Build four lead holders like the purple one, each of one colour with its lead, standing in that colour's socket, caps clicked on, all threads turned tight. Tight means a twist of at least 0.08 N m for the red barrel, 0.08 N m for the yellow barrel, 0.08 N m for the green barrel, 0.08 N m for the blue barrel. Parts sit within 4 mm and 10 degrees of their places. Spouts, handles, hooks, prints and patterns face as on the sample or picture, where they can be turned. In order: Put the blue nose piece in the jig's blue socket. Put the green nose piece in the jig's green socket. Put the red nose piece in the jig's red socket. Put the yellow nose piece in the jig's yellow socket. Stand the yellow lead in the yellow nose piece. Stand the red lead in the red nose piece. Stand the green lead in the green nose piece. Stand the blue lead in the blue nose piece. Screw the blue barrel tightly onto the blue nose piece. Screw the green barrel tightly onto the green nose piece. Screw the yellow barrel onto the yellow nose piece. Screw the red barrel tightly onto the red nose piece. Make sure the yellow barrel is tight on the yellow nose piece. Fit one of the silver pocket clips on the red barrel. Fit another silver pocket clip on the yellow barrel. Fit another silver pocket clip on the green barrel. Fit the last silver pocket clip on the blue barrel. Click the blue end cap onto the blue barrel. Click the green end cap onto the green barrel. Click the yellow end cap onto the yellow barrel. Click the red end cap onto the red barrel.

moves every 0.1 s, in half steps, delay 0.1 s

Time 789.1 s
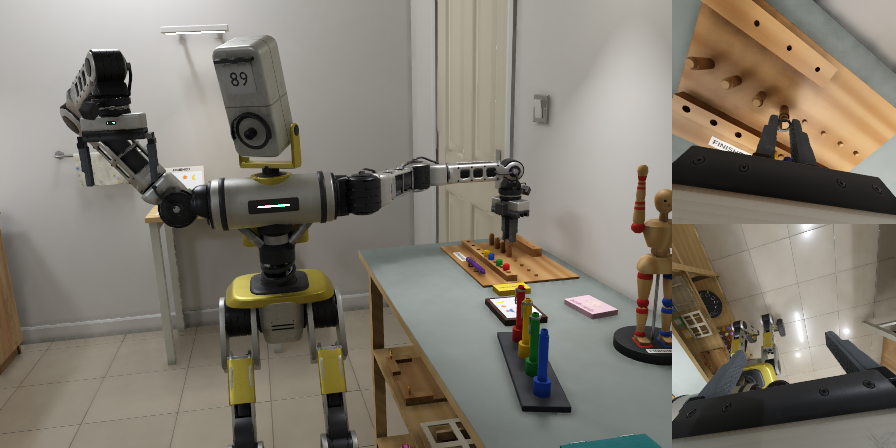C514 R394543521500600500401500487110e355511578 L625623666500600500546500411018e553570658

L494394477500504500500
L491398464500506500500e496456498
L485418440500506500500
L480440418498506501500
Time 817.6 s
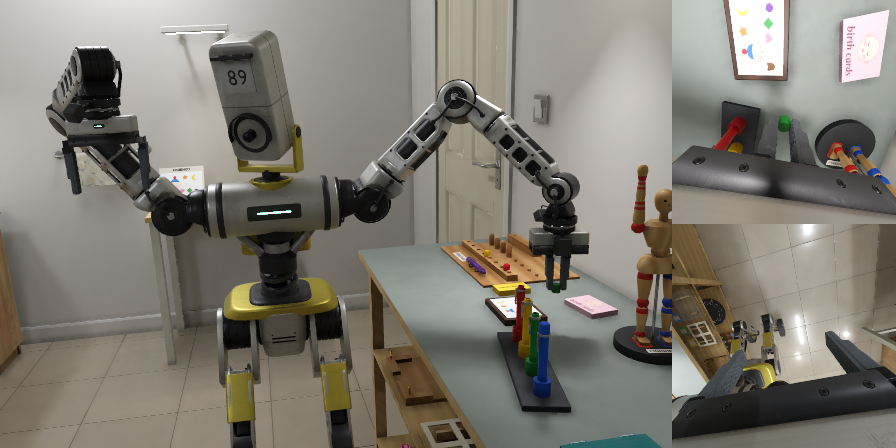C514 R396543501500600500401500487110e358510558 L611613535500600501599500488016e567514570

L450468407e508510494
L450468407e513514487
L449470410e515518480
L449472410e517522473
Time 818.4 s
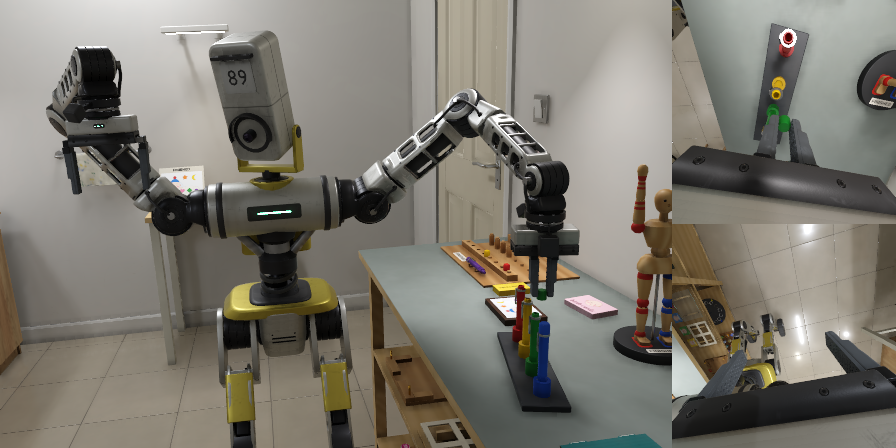C514 R396543501500600500401500487110e358510558 L590601496500600501599500488016e571521561

L483498473e503510482
L493502485
L498502494
hold
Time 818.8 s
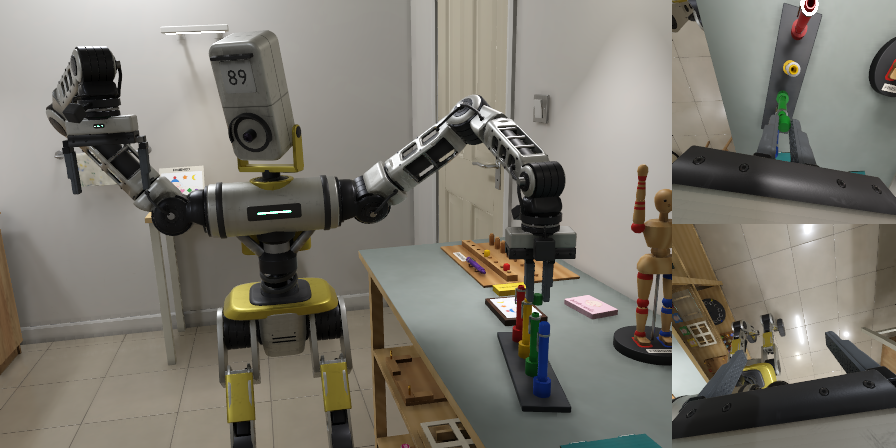C514 R396543501500600500401500487110e358510558 L586600489500600500599500488016e572523556

hold
L500500500
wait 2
L497512500
L496526501
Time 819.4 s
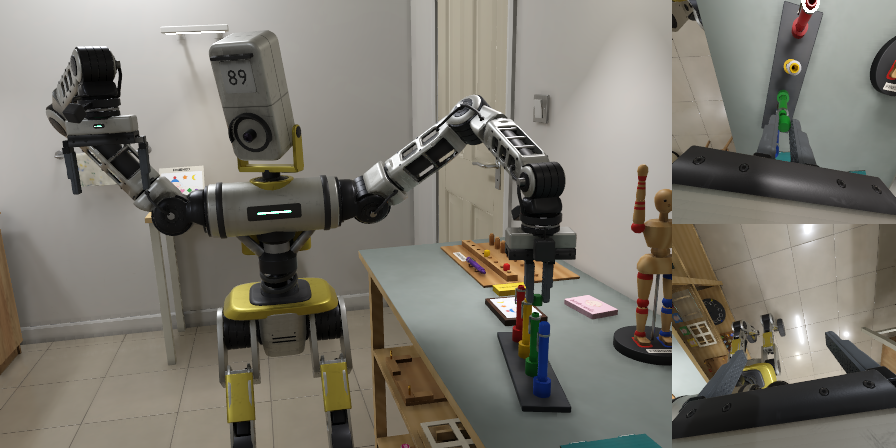C514 R396543501500600500401500487110e358510558 L586600489500600500599500488016e572523556

L498528501
L500524500
L500522500
L500520500
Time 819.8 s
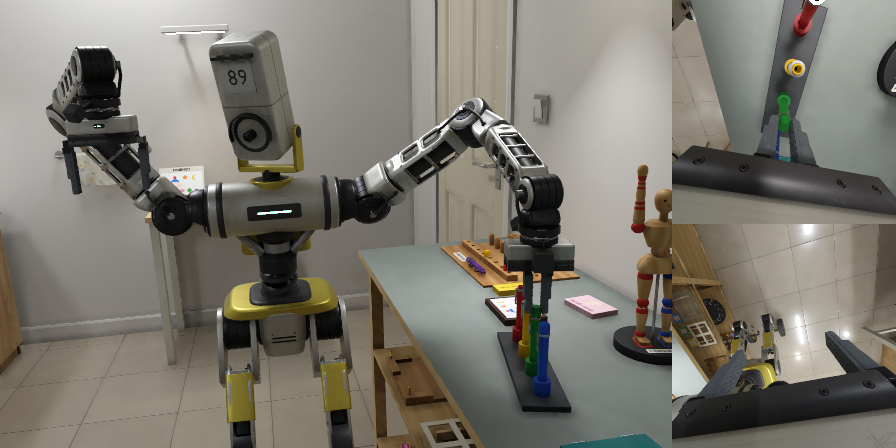C514 R396543501500600500401500487110e358510558 L585605489500600500599500488016e573525555

L500520503
hold
hold
L503510503
L501504502501500502512
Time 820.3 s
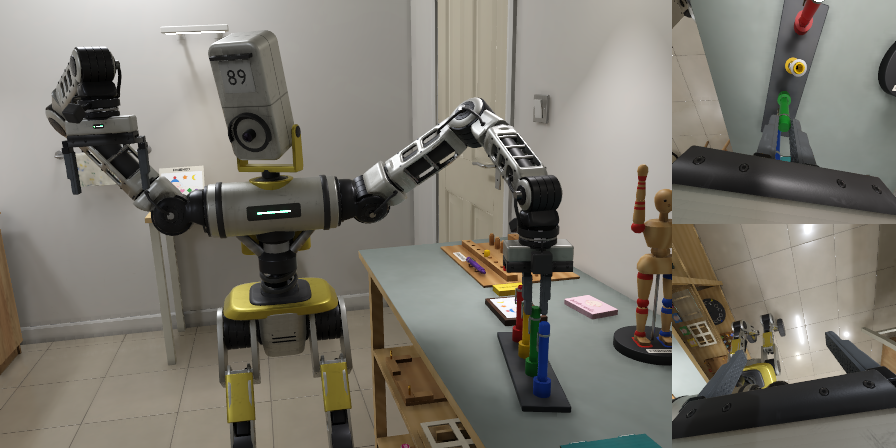C514 R396543502500600500401500487110e358510558 L585606489500600499599499488016e573525555

L501502502
hold
hold
L500498500
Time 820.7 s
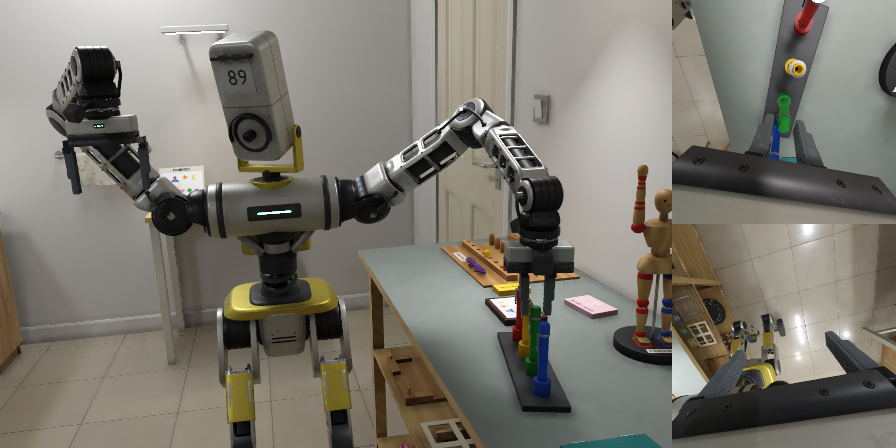C514 R396543501500600500401500487110e358510558 L585606489500600500599500488028e573525555

hold
hold
L500480500
L502462506
L516462536500498500500
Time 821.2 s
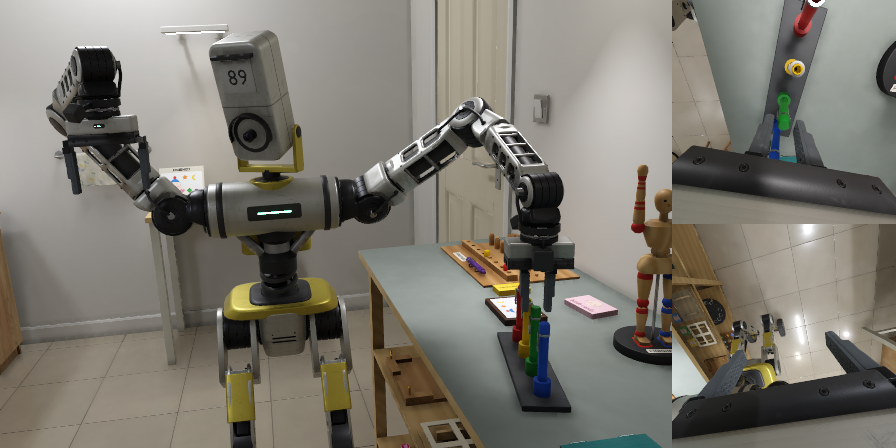C514 R396543501500600500401500487110e358510558 L585603489500600500599500488028e573525556

L533476569500494500500
L545488590500494500500
L547498598
L546504600502498499500
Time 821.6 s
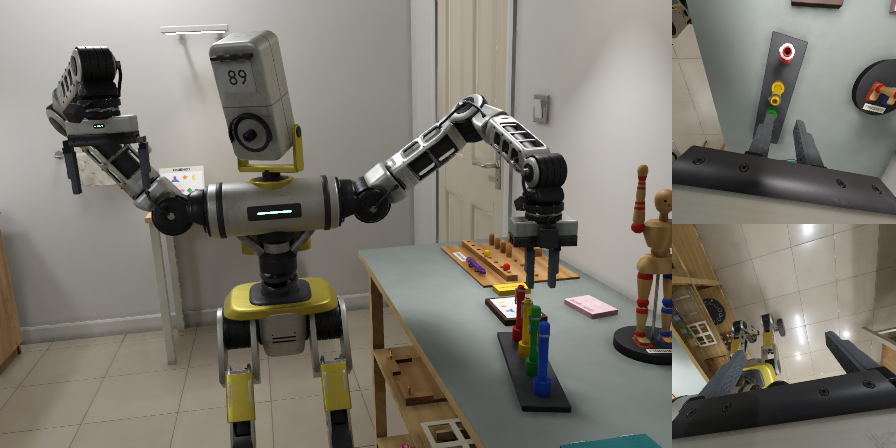C514 R396543501500600500401500487110e358510558 L593598504500600499600500491028e575524569

L547508601503496500500e496504581
L548510600e490500573
L551510600502498499500e485498567
L553512599502496499500
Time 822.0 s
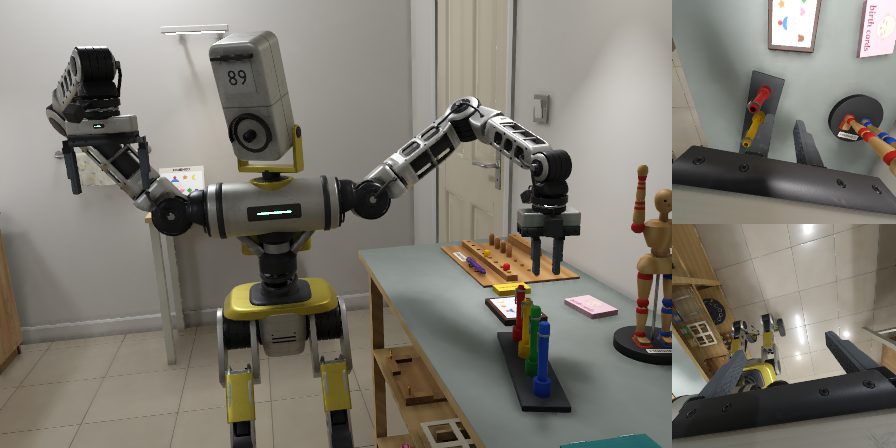C514 R396543501500600500401500487110e358510558 L603600526500600500600500493028e575525587

L556514596
L560518593500496500500
L565522589502496499500
L570528582502496499500
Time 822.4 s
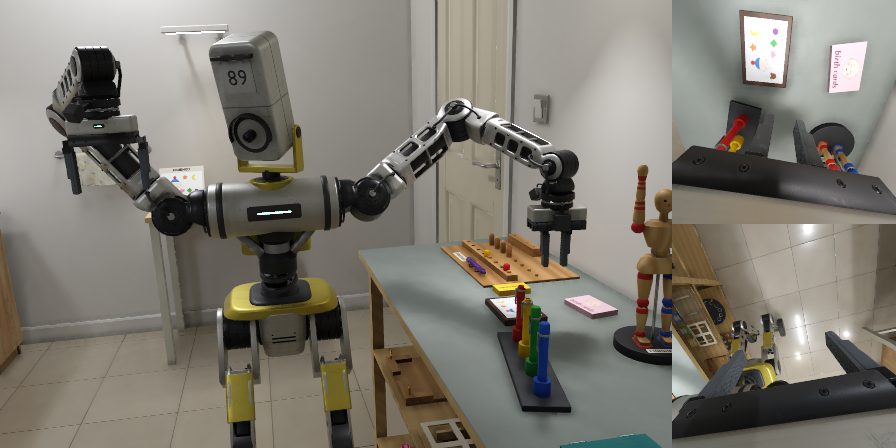C514 R396543501500600500401500487110e358510558 L615604546500600499600500496028e573526599

L573532577502494499500
L572536575500494500500
L566536578500494500500
L545528587502494499500
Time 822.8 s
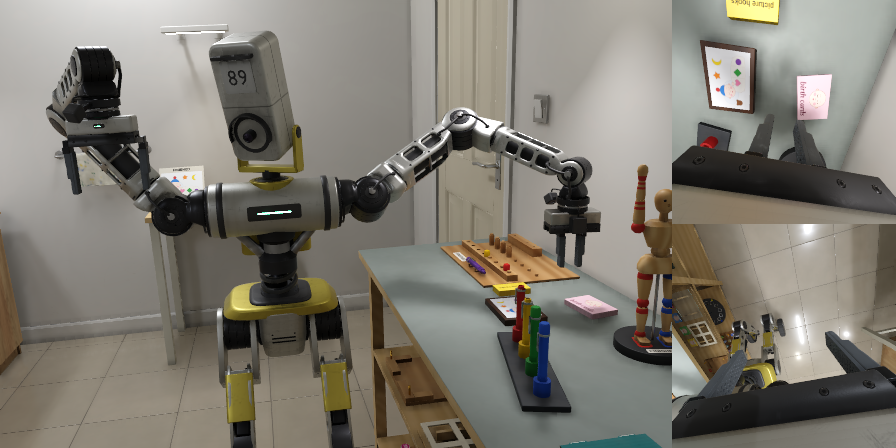C514 R396543501500600500401500487110e358510558 L631611563500600499600500500028e575532603

L520518600502494499500
L499508609502494499500
L484502609
L474498607500496500500
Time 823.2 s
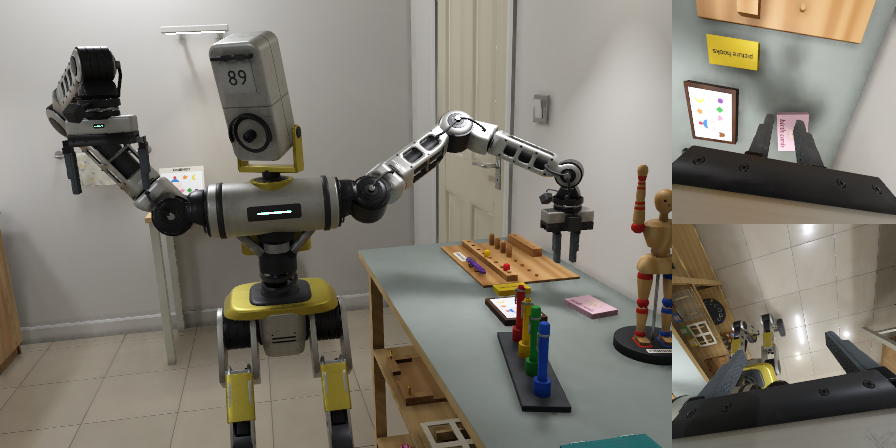C514 R396543501500600500401500487110e358510558 L634615585500600500600500504028e573534609

L467496605500496500500
L463494603500496500500
L460492603
L457490602501498502500
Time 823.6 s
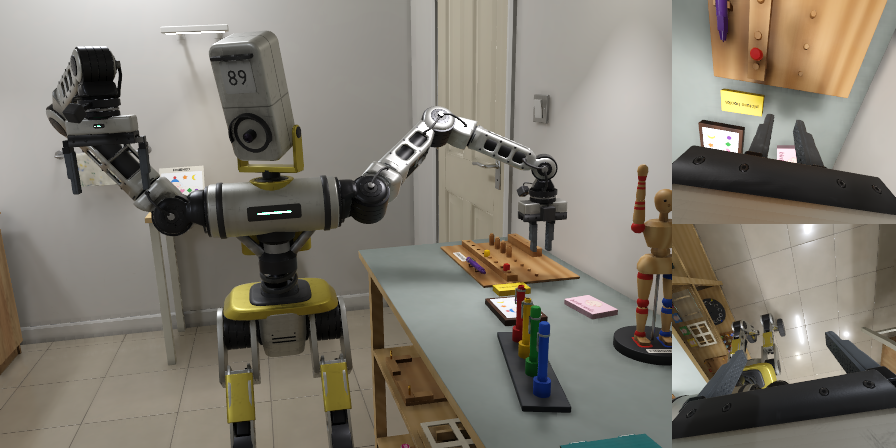C514 R396543501500600500401500487110e358510558 L627614608500600500600500507028e563532620

L455494599501498502500e459470513
L455498599500496500500e482442466
L457496602e499444449
L458500604502496499500e502472470
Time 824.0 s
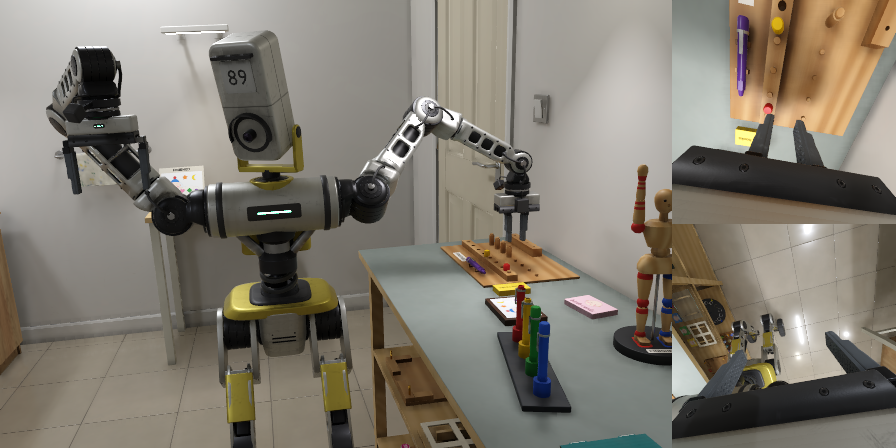C514 R396543501500600500401500487110e358510558 L617613630500600500600500509028e554525622

L457510600500496500500e500496497
L460526593500496500500e505514512
L465540580501496502500e503528523
L478546552e503532526
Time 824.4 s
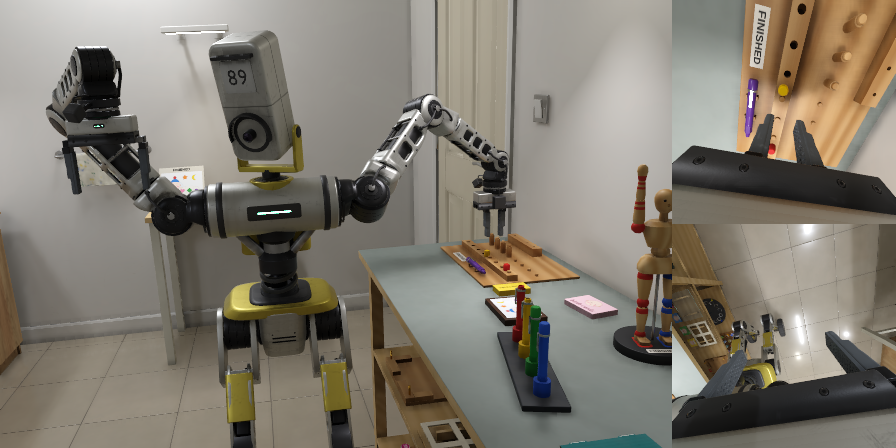C514 R396543501500600500401500487110e358510558 L608616651500600500599500512028e555523620

L489542524e504524517
L496524508
hold
hold
